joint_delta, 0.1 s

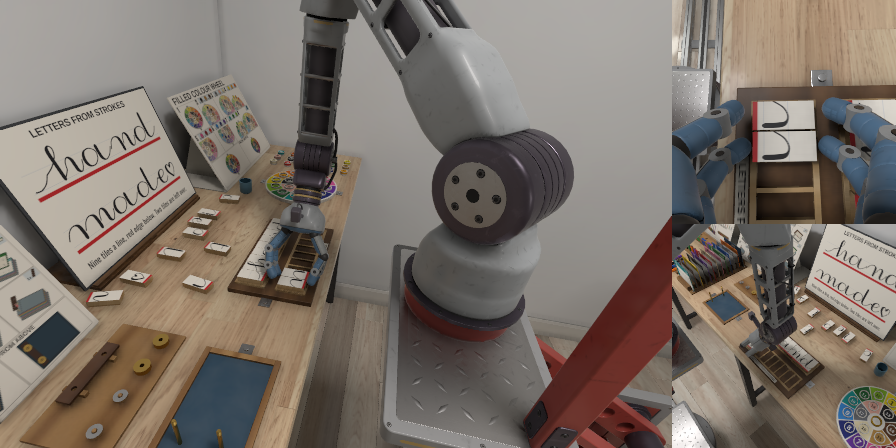R joints 41 45 132 46 35 -88, 540 -115 37, -1 55 -83, 100 2 1, 63, tips 18 -40 147, 18 39 146, -18 39 147, -18 -38 147. Torso joints 472. Base. Camera 399 419 521, 10 -84 -54, -98 -18 9

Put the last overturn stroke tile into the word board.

R500500500501500498502t500499500i500501500m500501500r500495500 B500500500
